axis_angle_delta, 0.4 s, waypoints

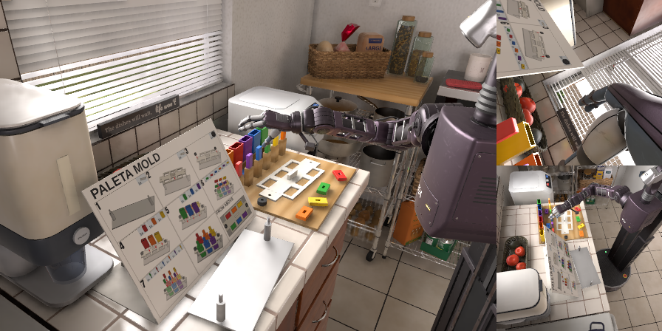R 511 -323 187, 73 -15 -66, 66 36 66, 81, tips 13 -11 103, 20 89 104, 5 90 105, -9 34 56, -18 32 50. Base. Camera 402 683 643, 11 -87 -48, -99 -14 3

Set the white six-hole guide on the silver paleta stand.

position: -5.2 -6.1 -4.7; rotation: 0.47 0.67 -0.58 31.2; thumb: 0.0 0.0 0.0; middle: 0.0 0.0 0.0; ring: 0.0 0.0 0.0; little: 0.0 0.0 0.1
